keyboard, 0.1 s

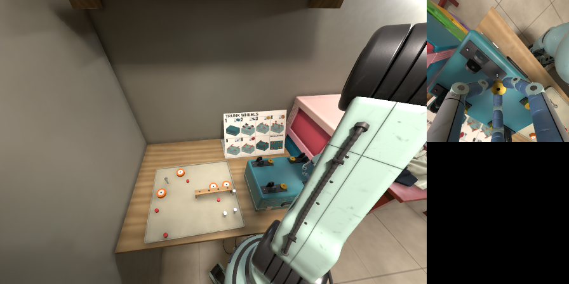R 431 541 336, -1 100 0, -93 -1 -36, 21, tips 0 -18 146, 16 9 146, -17 10 146. Base. Camera 757, 0 69 72, 100 0 0

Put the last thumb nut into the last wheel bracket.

> f2 x15
